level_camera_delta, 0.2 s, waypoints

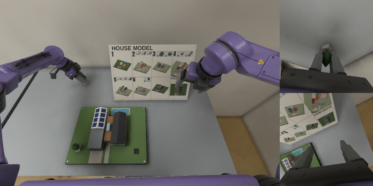R 190 391 306, -5 96 28, 97 11 -22, 80. L -343 593 520, 32 94 13, -38 0 92, 25. Base. Head -1 55. Camera 1434, 0 82 57, 100 0 0

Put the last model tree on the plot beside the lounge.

R500500500 L504485496500502501490 B500500500
